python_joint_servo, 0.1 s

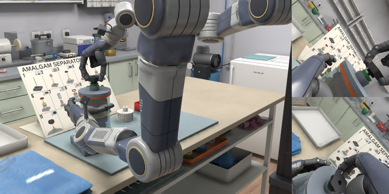R joints 22 75 -78 78 52 -68 36, 605 -33 263, 0 -1 -100, 94 35 0, 35, tips 16 22 124, 24 72 125, 7 71 125, -10 40 60, -21 41 54. L joints -17 14 7 59 131 -30 -42, 600 -16 179, 34 -93 10, -94 -34 0, 96, tips 15 28 114, 21 -122 114, 4 -122 115, -13 -123 112, -28 -118 92. Torso joints 735. Base. Camera -280 663 515, 65 -70 -28, -73 -68 0
right.servo_j([0.380, 1.310, -1.364, 1.369, 0.899, -1.180, 0.625])
right.gripper.move(0.035)
right.move_thumb(0.016, 0.022, 0.124)
right.move_index(0.024, 0.072, 0.125)
right.move_middle(0.007, 0.071, 0.125)
right.move_ring(-0.010, 0.040, 0.060)
right.move_little(-0.021, 0.041, 0.054)
left.servo_j([-0.295, 0.250, 0.115, 1.038, 2.288, -0.526, -0.726])
left.gripper.move(0.096)
left.move_thumb(0.015, 0.028, 0.114)
left.move_index(0.021, -0.122, 0.114)
left.move_middle(0.004, -0.122, 0.115)
left.move_ring(-0.013, -0.123, 0.112)
left.move_little(-0.028, -0.118, 0.092)
torso.move(0.735)
base.move(0.000, 0.000, 0.000)

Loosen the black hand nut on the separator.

right.servo_j([0.420, 1.306, -1.325, 1.273, 1.205, -1.077, 0.062])
right.gripper.move(0.020)
right.move_thumb(0.015, 0.037, 0.121)
right.move_index(0.023, 0.063, 0.123)
right.move_middle(0.006, 0.063, 0.122)
right.move_ring(-0.010, 0.041, 0.058)
right.move_little(-0.021, 0.041, 0.053)
left.servo_j([-0.297, 0.249, 0.116, 1.037, 2.291, -0.527, -0.730])
left.move_thumb(0.015, 0.028, 0.113)
left.move_index(0.021, -0.122, 0.113)
left.move_middle(0.004, -0.123, 0.115)
left.move_little(-0.028, -0.119, 0.090)
